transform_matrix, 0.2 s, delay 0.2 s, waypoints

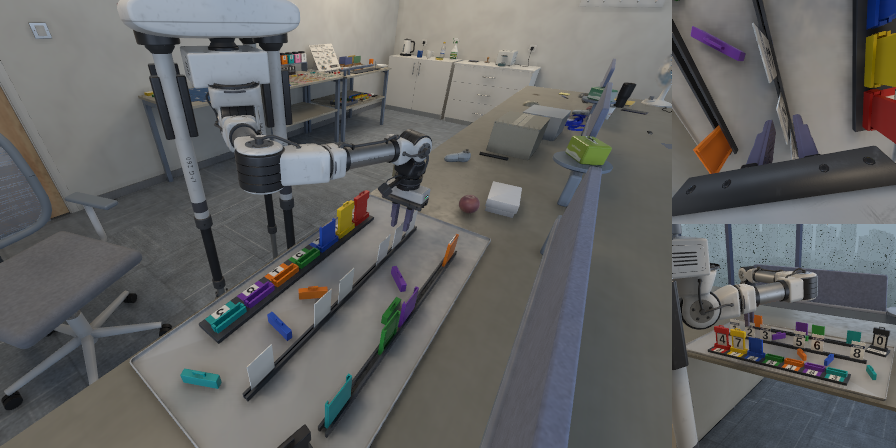R 610 321 91, 0 0 -100, -91 -41 1, 26. Base. Camera 1147 -172 567, -73 39 -56, 46 89 2
matrix: 0.415 -0.910 -0.003 0.610 -0.910 -0.415 -0.005 0.321 0.003 0.005 -1.000 0.091; gripper: 0.026
base: 0.000 0.000 0.000

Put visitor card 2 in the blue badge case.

matrix: 0.419 -0.908 -0.004 0.610 -0.908 -0.419 0.006 0.321 -0.007 0.001 -1.000 0.091; gripper: 0.000
base: -0.001 0.000 0.000
